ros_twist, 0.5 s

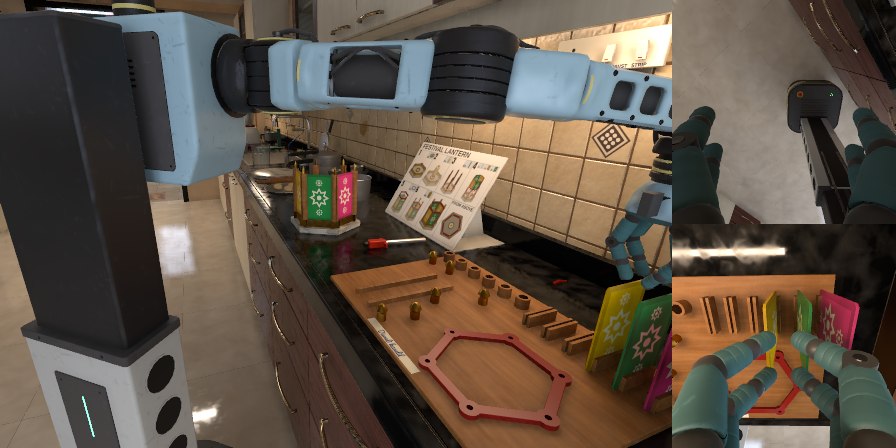R 125 -787 183, 1 1 -100, -77 -64 -2, 12, tips 19 -14 131, 19 14 131, -19 14 131, -19 -14 131. L 369 241 365, 1 1 -100, 0 -100 -1, 112, tips 19 66 131, 19 -66 131, -19 -66 131, -19 66 131. Base. Camera -465 -518 415, 90 31 -32, 33 -95 1

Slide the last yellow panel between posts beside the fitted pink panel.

right_twist: {linear: {x: 0.009, y: 0.008, z: 0.004}, angular: {x: -0.01, y: 0.01, z: 0.00}}
right_gripper: {position: 0.012}
right_thumb: {thumb_x: 0.000, thumb_y: 0.000, thumb_z: 0.000}
right_index: {index_x: 0.000, index_y: 0.000, index_z: 0.000}
right_middle: {middle_x: 0.000, middle_y: 0.000, middle_z: 0.000}
right_ring: {ring_x: 0.000, ring_y: 0.000, ring_z: 0.000}
left_twist: {linear: {x: 0.011, y: 0.008, z: -0.005}, angular: {x: -0.01, y: 0.01, z: 0.00}}
left_gripper: {position: 0.112}
left_thumb: {thumb_x: 0.000, thumb_y: 0.000, thumb_z: 0.000}
left_index: {index_x: 0.000, index_y: 0.000, index_z: 0.000}
left_middle: {middle_x: 0.000, middle_y: 0.000, middle_z: 0.000}
left_ring: {ring_x: 0.000, ring_y: 0.000, ring_z: 0.000}
cmd_vel: {linear: {x: 0.005, y: 0.004}, angular: {z: -0.001}}
